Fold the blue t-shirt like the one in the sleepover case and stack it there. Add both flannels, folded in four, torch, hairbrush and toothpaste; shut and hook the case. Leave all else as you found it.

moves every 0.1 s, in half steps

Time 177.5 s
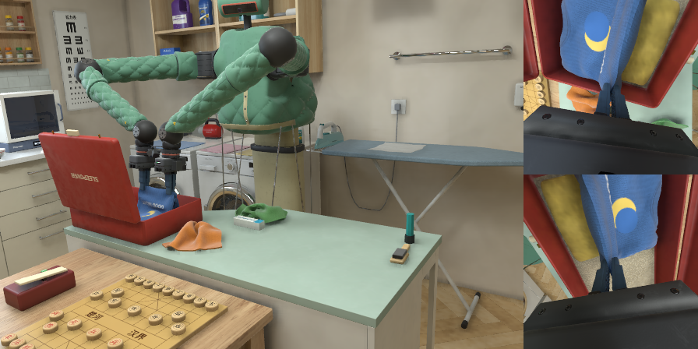C513 R389611664491599488443485419006e319499756 L417611644492599488557514581005e520488611

R521528530509500495500 L521528530509500495500
R521526530509500495500 L521526530508502493500
R520526528510500492500 L520526528508502493500
R520526528510500492500e506524490 L520526528508500493500
R519524526509500495500e506520490 L519524526508500493500e488522502
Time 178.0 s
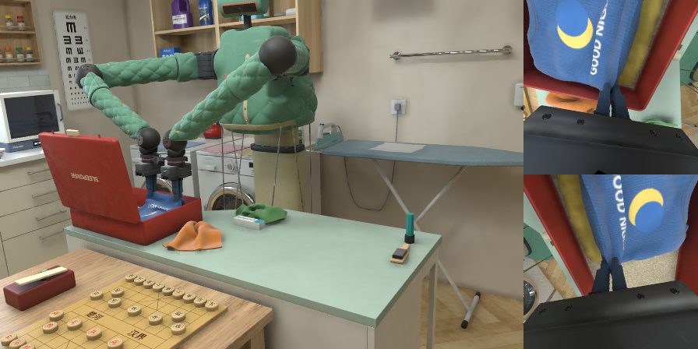C513 R394619671497600496443495418006e320504755 L422619651497600495558505582005e520494611

R516518521507500496500e506520490 L516518521509500495500
R511510517504500495500e503514496 L510508515505500497500
R508508514505500497500 L509508513504500498500
R504502507
hold
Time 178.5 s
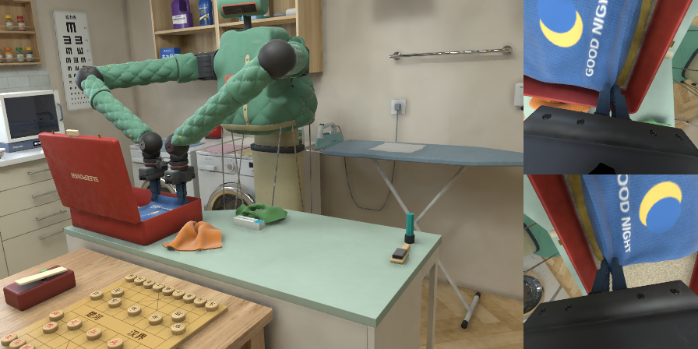C513 R396623675500600500443500418006e320506755 L425622655500600500558500582005e519496611

hold
hold
R503500505501500497500 L503502505501500497500
R508502510 L506506511503498496500
R509508513503500496500 L509510513504498495500
R511510517505500497500 L510510515505500497500
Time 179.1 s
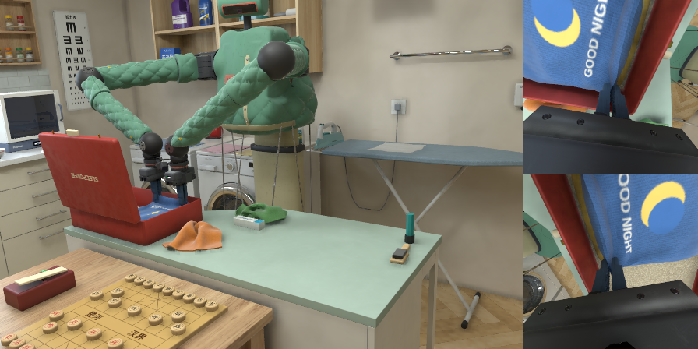C513 R397624676501600501443502418006e320507755 L426624656502600502557498582005e519497611

R511512517507500496500 L511512517507500496500
R512510514507500496500 L511510517507500496500
R509510513506502494500 L509510513504500495500
R509508513506502494500 L508508511504500495500
R506506511505500497500 L508506510505500497500
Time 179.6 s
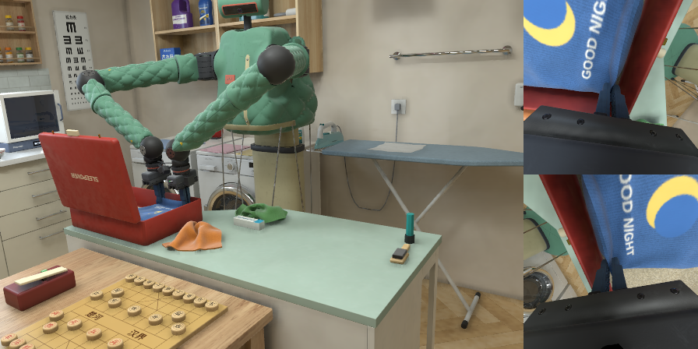C513 R399627680506600507442509419006e320510755 L428627660505600507557491582005e518500611

R504504507 L507504508504500498500
R503502505502500499500
hold
hold
hold
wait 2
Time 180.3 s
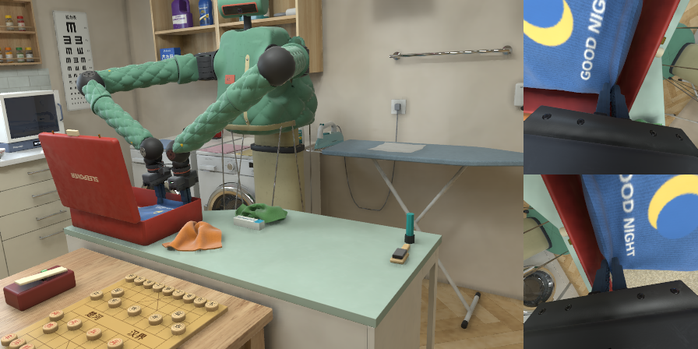C513 R400628680506599508443510419006e320511755 L428628660506599508557490582005e519501611

R503496501500500500514 L501498502502500499516
hold
R500496500 L500496500
R500494500 L500494500
R499488498501500502500 L499488498
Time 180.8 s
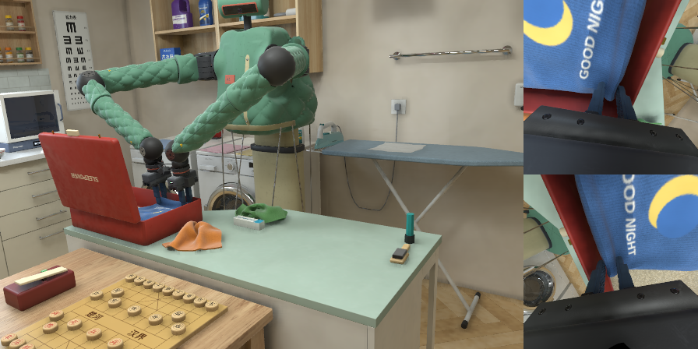C513 R400628680506599508443510419020e320511755 L428628660507599509557489582021e519501611

R498480496 L499480498498502501500
R497466495498500501500e504500495 L497466495496502502500e500482500
R498454496496500502500e498476501 L497456495496500502500e503474501
R497454499495500503500e499468498 L497454495496500502500e506480499
R498456496 L498458496496500502500e506482499
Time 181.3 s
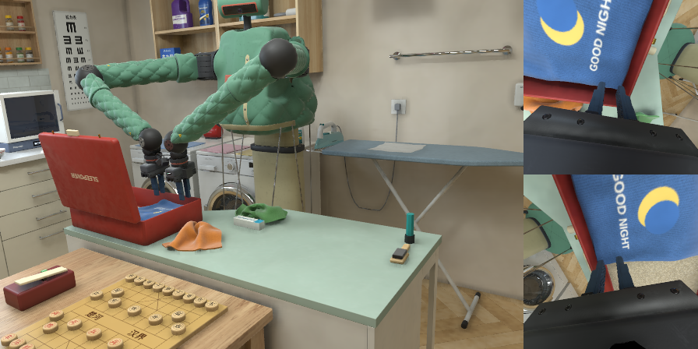C513 R399618679504600506443507418020e319505756 L427618659505600507557492581021e520495610

R503462494497500504500 L503462494495498503500e509484500
R506458485496500505500 L507458487495496503500e513478500
R513446470493500504500 L513450474494492506500e533472498
R521438450491504505500 L520442462494486506500e546468497
R528454435496508505500 L530454447495480503500e555480497
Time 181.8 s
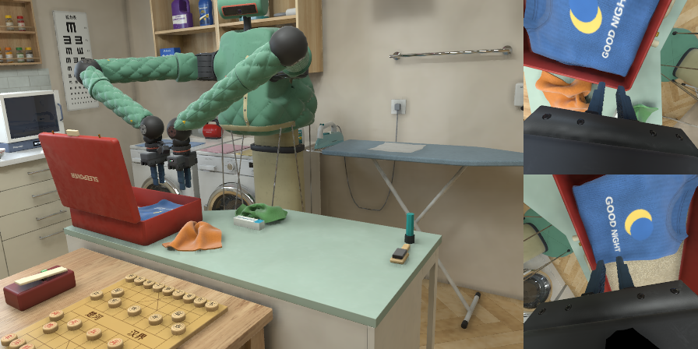C513 R402606670501600500441501419020e321498753 L430606652501600502551498586021e529487610

R528466423497510504500 L535464435496476502500e554486498
R528484418498510501500 L538482431498472501500e554496498
R529488416498510501500 L539488429498470501500e556502499
R527492417500512500500 L539492429499470498500e561520499
R528488414500512500500 L538490427499470498500e564540499
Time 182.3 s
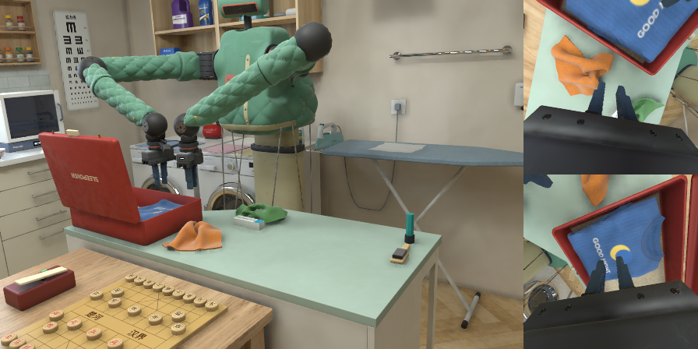C513 R408602650500600501434500425020e331497736 L439603634500600500529500596021e546484610

R527490419498512501500 L538490431500470500500e556536502
R527492417497512499500 L539490431500470500500
R526498418497510499500 L538494431500470500500
R524506419500510500500 L538502431499470498500
R522514420500510500500e563532436 L539512433497472499500
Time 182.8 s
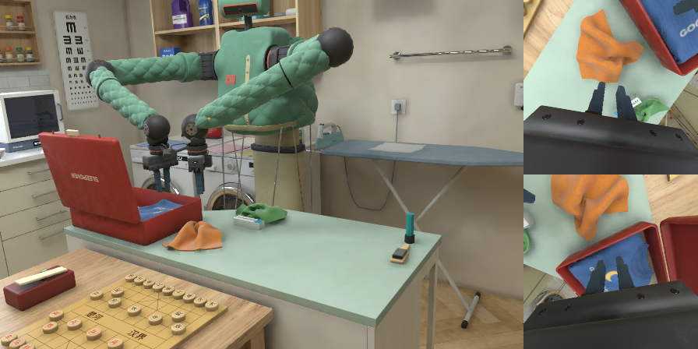C513 R416603625500600501426501433020e343501721 L450602613500600501500499600021e562489611

R521522418498510501500 L540520435498474501500
R520528420498510501500 L542528438500474500500e517520502
R522530424497510499500 L539530442500476500500e507520501
R517522439497508499500 L531524453499480498500
R511516458498506501500 L521516468497486499500
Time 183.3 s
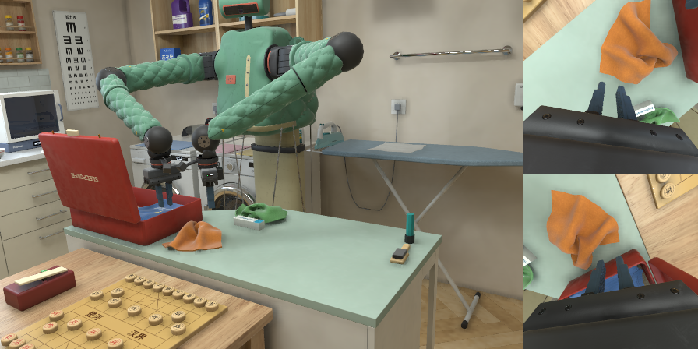C513 R421610605500600501421501439020e357509708 L460610598500600501479499598021e569492612

R505506479 L511508487
L504500500
L500496504500500500500
hold
R499500503500500500511 L499498503500500500511
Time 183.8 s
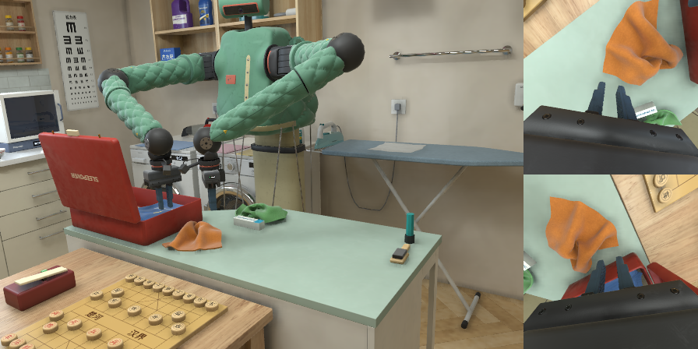C513 R421610604500600500420500440020e360510706 L461611597500600500478500597021e571493612

R501504502 L501504502
R501510502 L501510502
R501518502 L499516503
R499524503e521526488 L499522503
R499532503 L499530503
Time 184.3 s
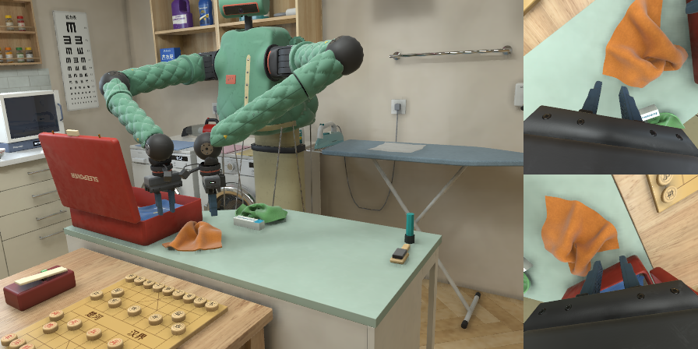C513 R421616603500600501420500440031e361513706 L461616597500600501478500597032e569495612

R499538503 L501538502
R500546504 L501548502
R499550503 L501550502e469532494
R501556502e530548488 L502554504e469536497
R501554502e532544487 L500550500e479552500
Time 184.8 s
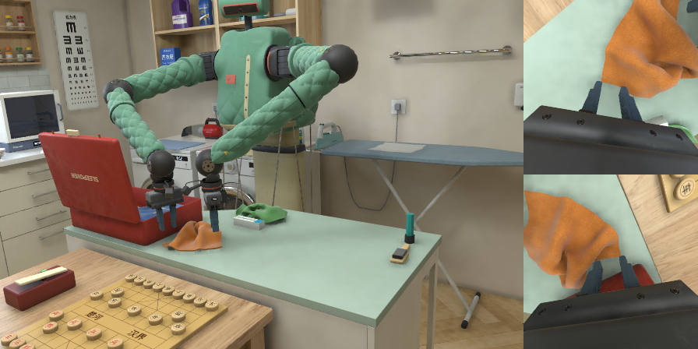C513 R421630603500600501420500440031e364521705 L461629596500600501478499597032e565501611

R501548502498500501500 L501548502e487564500
R499542503 L502544504
R499534503 L499534503
R500526504 L499526503
R499520503 L499520503
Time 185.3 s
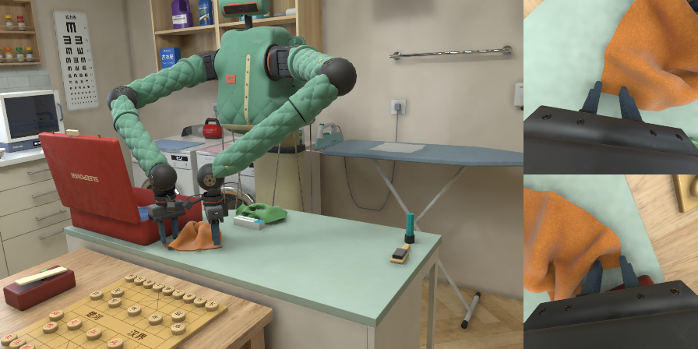C513 R422640603500600500420500440031e367527704 L461640596500600501478500597032e564511611

R499514503 L499512503
L499504503
hold
hold
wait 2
R499498503
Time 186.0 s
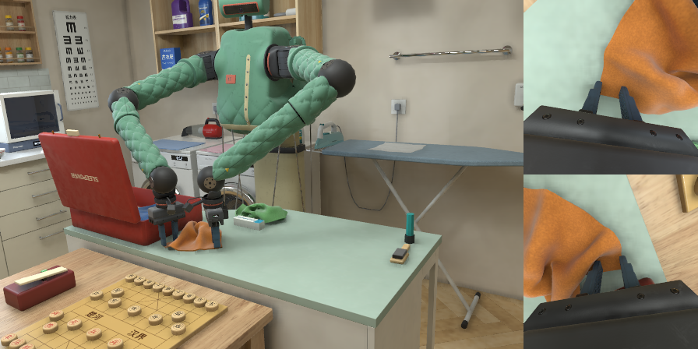C513 R422641603500600500420500440031e368529704 L461641596500600500478500597032e564512611

hold
R497498504
hold
hold
hold
L501498502
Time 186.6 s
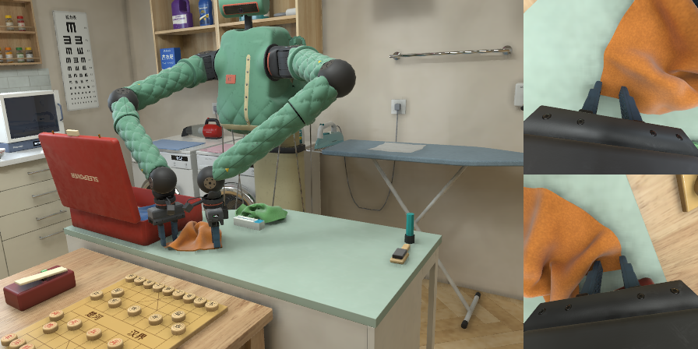C513 R421642603500600500420500440031e368529704 L461641596500600500478500597032e563512611

R499500503 L501500502
R499502503 L499502503
R501502502 L499502503
R499502503 L499504503
R499502503
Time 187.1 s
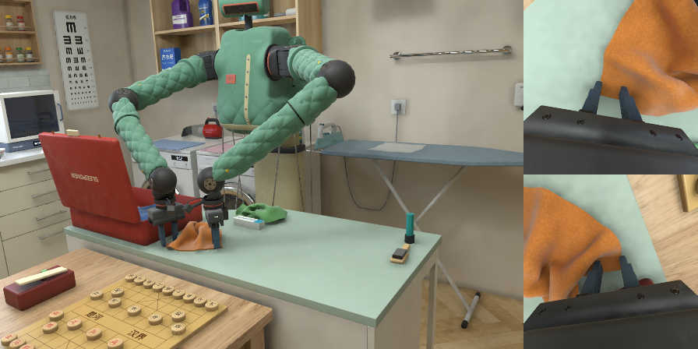C513 R421642603500600500420500440031e368530704 L461642596500600500478500597032e563513611

hold
hold
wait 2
R499502503500500500497 L502502504498498501497
R502502504 L500502504
L500502504500500500500
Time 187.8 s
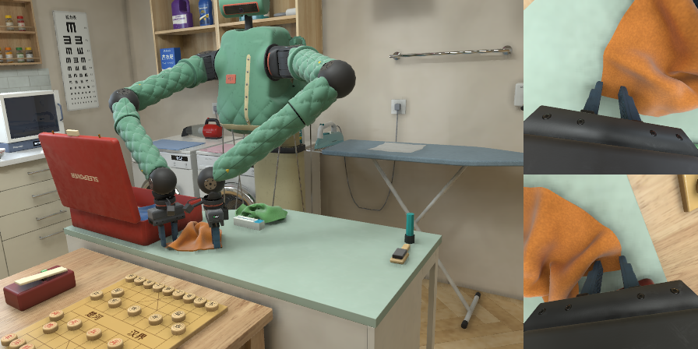C513 R421642603500600500420500440029e368530704 L461642596500600500477500597029e563513611

R500502504498500501497 L500502504500500500497
R499502503498500501497
L501502502500500500497
R499502503500500500497
L501502502499500498497
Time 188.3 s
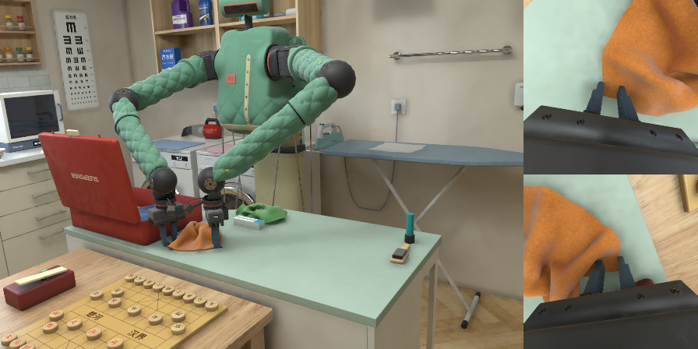C513 R421642603500600500420500440024e368530704 L461642596500600501477499597022e563513612

R499500503500500500497
L501502502500500500497
R499502503498500501497
L501502502500500500497
R499502503500500500497
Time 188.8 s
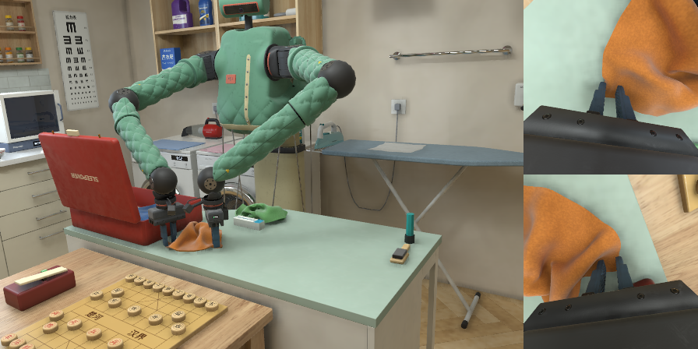C513 R422642603500600500420500440017e368530704 L461642596500600501477499597018e563513612

L502502504497500499497
R499502503500500500497
L501502502500500500497
R499500503498500501497
L501502502499500498497
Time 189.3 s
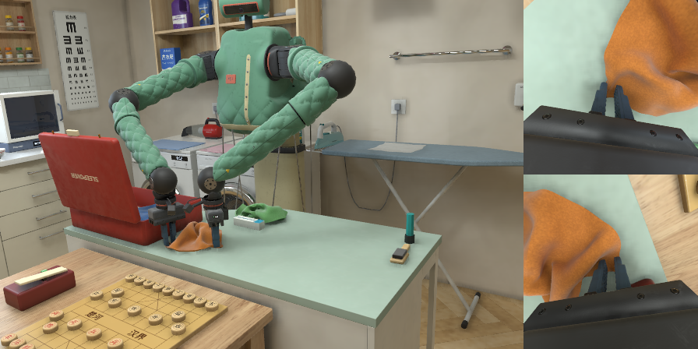C513 R422642603500600500420500439014e368530704 L461642596499600501477499597013e564513612

R499502503500502500497
L502502504500500500497
R499502503500500500497 L502502504500500500500
L501502502500500500497
R499502503500500500497
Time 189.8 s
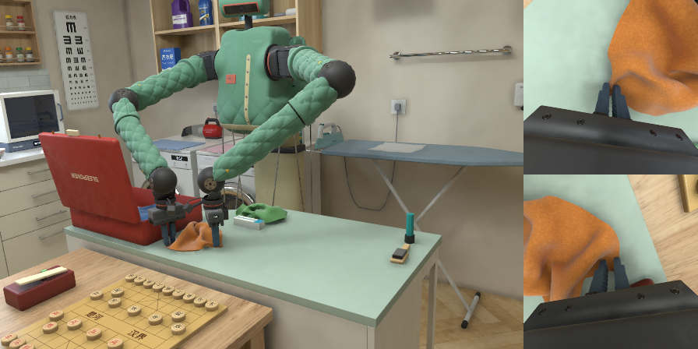C513 R422642603500600500420500440011e368530704 L461642596500600501477499597007e563513612

L501502502500500500497
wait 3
R500502504 L500502504
L500502504499500498507
R500502504 L500502504
R501502506 L499502507
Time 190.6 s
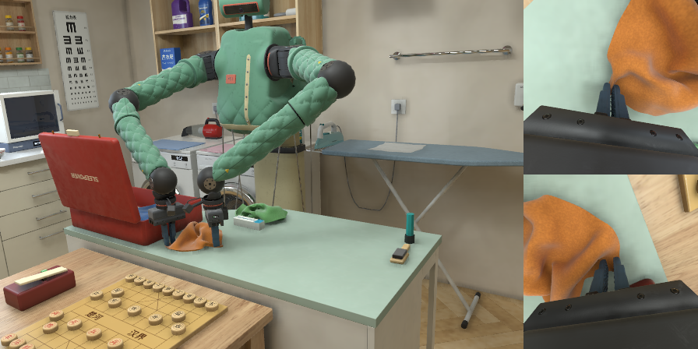C513 R422642603500600500420500440011e368530705 L461642596500600500477500597004e563513611

hold
R503502505
R503502505 L501502506
R504502507
L499502507
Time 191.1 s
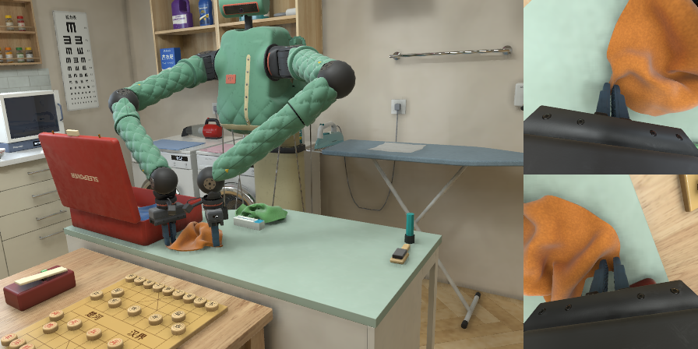C513 R422642604500600500420500440011e368530705 L461642597500600500477500597004e563513611

hold
R503502505 L499502507
R504502507 L499502507
L500502509
R503502505
